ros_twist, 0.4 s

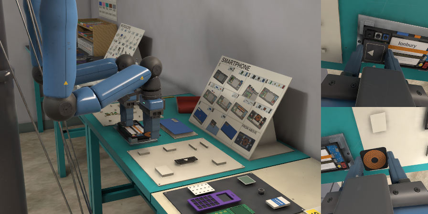R 349 -171 68, 0 0 -100, 0 -100 0, 51. L 340 50 37, 0 0 -100, -1 -100 0, 47. Base. Camera -170 -1396 585, 39 87 -31, 91 -41 0

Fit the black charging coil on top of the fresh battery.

right_twist: {linear: {x: 0.000, y: 0.000, z: 0.000}, angular: {x: 0.00, y: 0.00, z: 0.00}}
right_gripper: {position: 0.050}
left_twist: {linear: {x: 0.000, y: 0.000, z: -0.001}, angular: {x: 0.00, y: 0.00, z: 0.00}}
left_gripper: {position: 0.062}
cmd_vel: {linear: {x: 0.000, y: 0.000}, angular: {z: 0.000}}
